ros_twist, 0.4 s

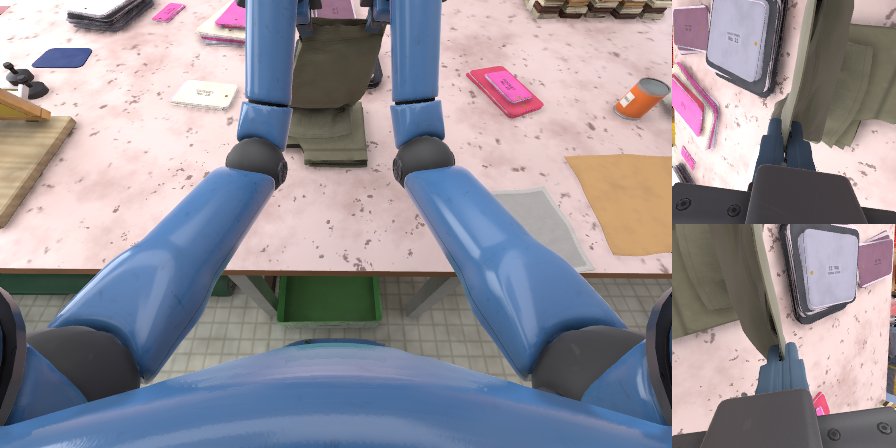R 765 -79 351, 60 13 -79, 79 3 61, 3. L 763 64 347, 60 -9 -79, -80 -3 -60, 7. Base. Head 0 60. Camera 98 0 651, 50 0 -87, 0 -100 0

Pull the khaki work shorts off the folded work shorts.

right_twist: {linear: {x: 0.036, y: -0.003, z: 0.077}, angular: {x: 0.00, y: 0.09, z: 0.00}}
right_gripper: {position: 0.000}
left_twist: {linear: {x: 0.034, y: -0.004, z: 0.075}, angular: {x: 0.00, y: 0.09, z: 0.02}}
left_gripper: {position: 0.000}
cmd_vel: {linear: {x: 0.000, y: 0.000}, angular: {z: 0.000}}
head: {pan: 0.00, tilt: 0.00}
